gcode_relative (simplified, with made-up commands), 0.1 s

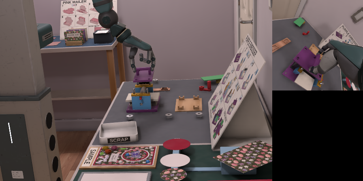R 90 -473 142, -3 -3 -100, 8 -100 3, 34, tips 15 13 124, 15 78 125, 7 45 63. Base. Camera -1595 -800 591, 93 20 -30, 19 -98 -8

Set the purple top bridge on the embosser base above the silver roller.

G91 G1 X0.0 Y0.0 Z0.0 A0.0 B0.0 C0.0 S19.0
M100 (base) -4.7 0.0 0.0
